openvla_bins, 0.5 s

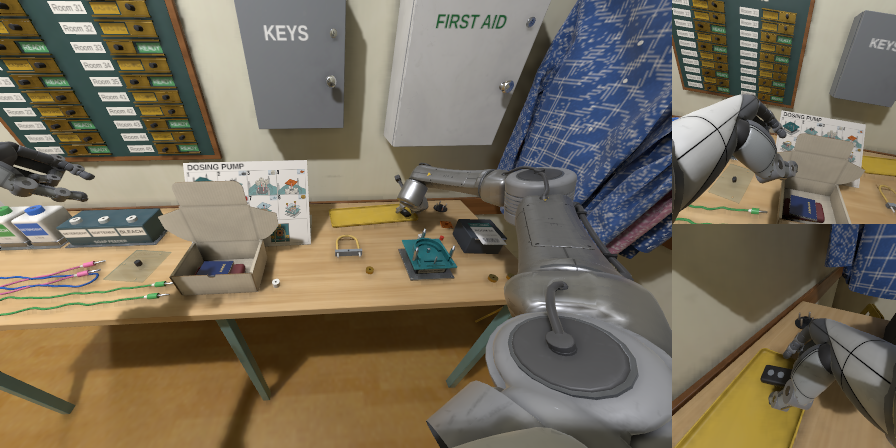R 300 -66 960, -22 32 92, 94 -18 29, 40, tips 12 12 134, 16 89 136, 7 47 80, -11 44 71. L -469 -73 410, 58 26 78, 45 69 -56, 26, tips 14 -21 134, 16 -81 135, 7 -47 80, -11 -43 71. Base. Head -28 37. Camera 1358, 0 -80 -60

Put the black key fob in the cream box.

128 135 135 128 128 128 81 128 128 128 128 126 128 128 128 129 128 128 128 128 128 127 128 128 128 65 128 128 128 128 128 128 128 128 128 128 128 128 128 128 128 128 128
